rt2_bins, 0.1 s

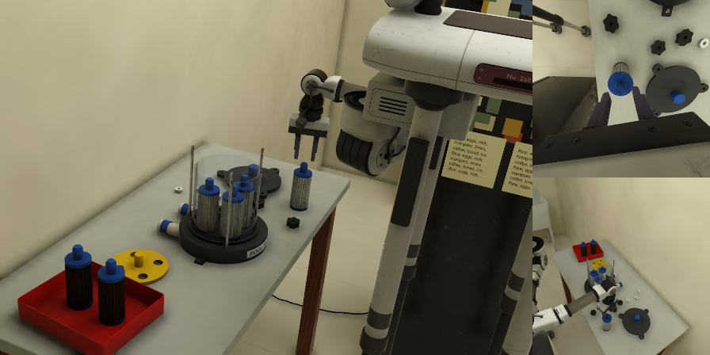R 485 -348 174, 0 -1 -100, 96 27 0, 38. Base. Camera -6 1224 880, 32 -84 -43, -91 -40 9

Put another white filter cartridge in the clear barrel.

0 128 128 121 128 128 128 167 128 128 128
